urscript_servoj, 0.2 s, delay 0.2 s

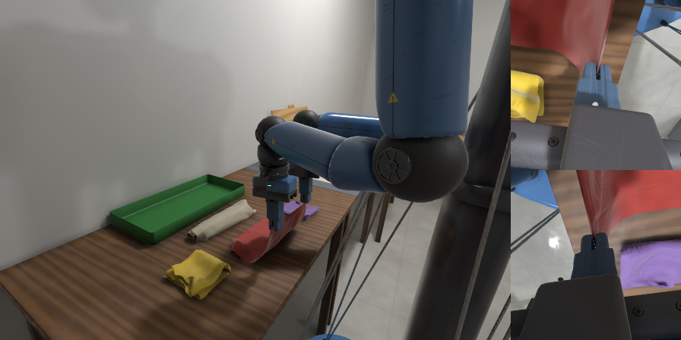R joints -33 -18 111 3 -98 -57, 258 -84 125, -10 0 -99, 99 0 -10, 2. L joints -28 -21 113 3 -97 -61, 257 108 125, -10 0 -99, -99 -1 10, 3. Torso joints 840. Base. Camera -2 626 456, 50 -80 -32, -84 -54 4
servoj([-0.5777, -0.3184, 1.9407, 0.0592, -1.7092, -0.9873]) # right
rq_move(249) # right
servoj([-0.4919, -0.3579, 1.9683, 0.0530, -1.6999, -1.0686]) # left
rq_move(248) # left
set_torso([0.840])
set_base([0.000, 0.000, 0.0000])

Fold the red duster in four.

servoj([-0.5428, -0.2647, 1.8829, 0.0681, -1.7370, -1.0199]) # right
servoj([-0.4506, -0.3097, 1.9189, 0.0619, -1.7291, -1.1085]) # left
rq_move(250) # left
